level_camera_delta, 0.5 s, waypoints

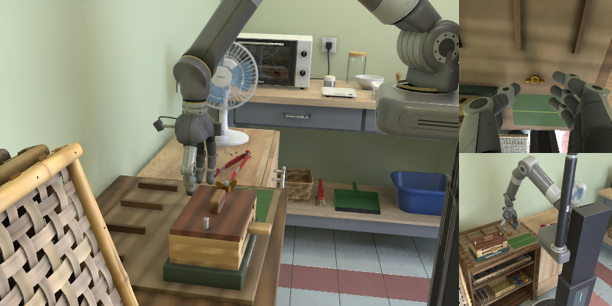R -73 463 1252, 1 100 0, 18 0 98, 59, tips 0 -42 176, 30 41 178, 0 40 178, -30 40 178. Base. Camera 545, 1 30 96, 100 -3 0

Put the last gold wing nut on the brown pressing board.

R500531499500500501501t500502500i500498500m500498500r500498500
